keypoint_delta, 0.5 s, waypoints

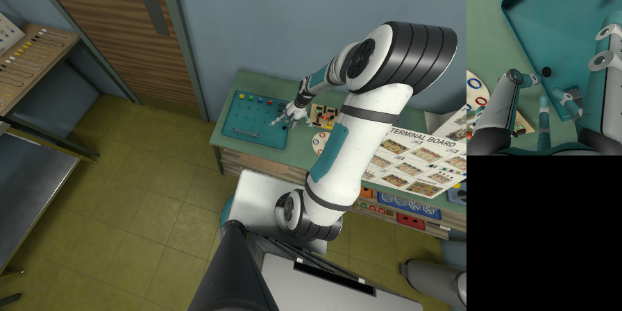R 314 744 490, 0 100 0, 5 0 100, 30, tips 0 -23 146, 111 -36 131, 13 18 146, -14 19 147, -113 -37 129. Base. Camera 818, 0 93 36, 100 0 0

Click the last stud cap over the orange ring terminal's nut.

R492550501500500495501500504t500499500i502499498m500500500r500500500l500500500 B500500500
